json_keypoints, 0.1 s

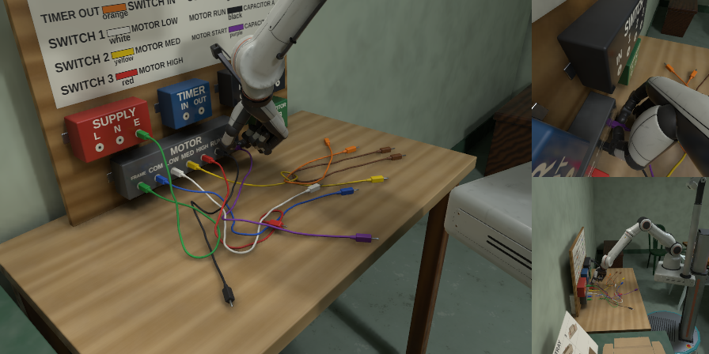R 717 291 47, 34 43 -84, 38 -87 -30, 0, tips 27 53 154, 27 80 156, 9 64 89, -15 62 79, -32 59 72. Base. Camera -189 637 497, 79 -37 -48, -44 -90 -4
{"arm": {"points": [676.5, 238.9, 147.3, 713.2, 299.6, 50.0, 720.8, 282.1, 44.0], "thumb": [26.8, 52.8, 154.2], "index": [27.5, 80.2, 156.4], "middle": [9.4, 64.3, 88.6], "ring": [-14.6, 61.8, 79.3], "little": [-31.6, 59.3, 71.9]}, "base": [0.0, 0.0, 0.000]}

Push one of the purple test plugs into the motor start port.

{"arm": {"points": [682.1, 244.5, 149.1, 718.5, 305.9, 52.1, 726.4, 288.2, 46.0], "thumb": [29.1, 71.6, 144.3], "index": [29.7, 60.7, 144.6], "middle": [9.4, 64.2, 88.7], "ring": [-14.8, 62.1, 79.1], "little": [-30.9, 59.1, 72.0]}, "base": [0.1, 0.2, 0.000]}
